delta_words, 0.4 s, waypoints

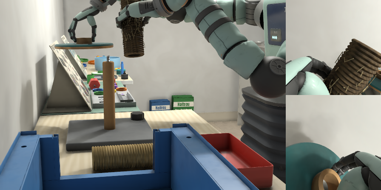R -203 58 1316, 0 100 0, -99 0 -16, 46, tips 13 9 105, 18 67 105, 3 68 105. L -29 4 1074, -25 49 83, 96 2 28, 49, tips 12 -8 104, 17 -70 105, 3 -70 106. Base. Camera 1152, 0 19 98, 100 1 0

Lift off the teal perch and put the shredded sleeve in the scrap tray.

R up 1 close 15t502533492i499479495m501489498 L right 56 down 49 near 49 tipnear 17 cw 2 tipright 4 close 15t503468493i499522496m499512498 B500500500
